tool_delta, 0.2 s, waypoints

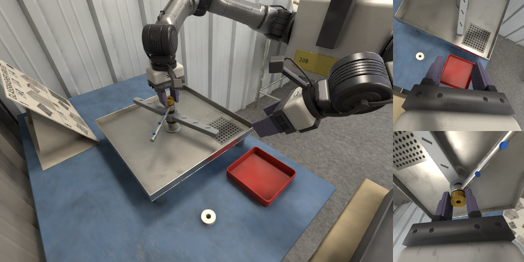R -96 315 533, 0 100 0, -82 0 -57, 29. L 151 274 357, -57 71 41, 58 0 81, 60. Camera 506, -2 64 76, 100 3 0

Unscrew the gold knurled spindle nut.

R499500500500500395487 L501500500
